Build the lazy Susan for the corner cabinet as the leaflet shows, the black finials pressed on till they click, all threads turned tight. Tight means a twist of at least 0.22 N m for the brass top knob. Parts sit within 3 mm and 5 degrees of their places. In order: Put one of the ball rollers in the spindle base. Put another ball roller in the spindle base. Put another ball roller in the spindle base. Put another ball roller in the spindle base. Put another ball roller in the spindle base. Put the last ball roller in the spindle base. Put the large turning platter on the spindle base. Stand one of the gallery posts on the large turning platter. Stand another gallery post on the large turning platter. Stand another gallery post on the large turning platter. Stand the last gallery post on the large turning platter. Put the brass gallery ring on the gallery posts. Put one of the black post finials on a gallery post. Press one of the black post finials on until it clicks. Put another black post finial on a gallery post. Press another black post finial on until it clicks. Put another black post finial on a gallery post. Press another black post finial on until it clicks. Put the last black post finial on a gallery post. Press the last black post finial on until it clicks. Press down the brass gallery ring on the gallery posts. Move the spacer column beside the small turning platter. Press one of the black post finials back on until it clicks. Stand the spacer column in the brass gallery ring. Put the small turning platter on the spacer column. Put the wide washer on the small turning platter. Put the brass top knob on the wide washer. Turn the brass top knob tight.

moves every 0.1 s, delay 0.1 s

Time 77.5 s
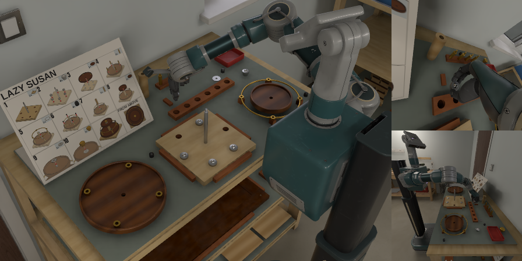C545 R479753545501600500483500599019t516528624i524562626m506563625r490542556l478542551e559674533

R501499478500481500500
R501499478500481500500
R502499479500482501500
R502500478500482501500
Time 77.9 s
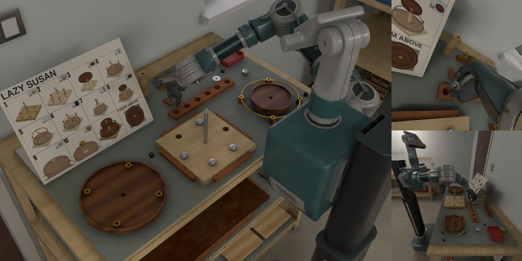C545 R480753536501600501457500590019t515528624i524562626m506563625r490542556l478542551e563672535

R502500478500481500500
R501499478500481500500
R501499478500482500500
R502499478500482500500
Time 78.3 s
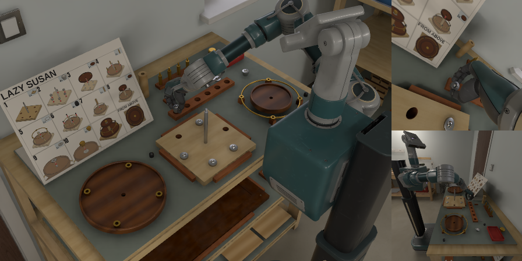C545 R480753528500600501434499575019t515528624i524562626m506563625r490542556l478542551e568671536

R502499479500482500500
R501500479500481500500
R501500479500481500500e506496501
R501499478499482500500
